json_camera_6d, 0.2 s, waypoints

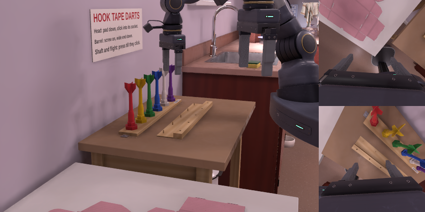R 43 -128 1299, 1 97 25, -42 -23 88, 80. L 208 -88 819, 1 97 26, -18 -25 95, 110. Camera 1266, 0 -97 -26
{"right": {"position": [0.043, -0.128, 1.299], "rotation": [-0.909, 0.110, -0.401, -0.416, -0.229, 0.880], "gripper": 0.080}, "left": {"position": [0.208, -0.088, 0.819], "rotation": [-0.984, 0.052, -0.171, -0.179, -0.252, 0.951], "gripper": 0.110}}

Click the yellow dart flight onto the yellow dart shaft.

{"done": true}
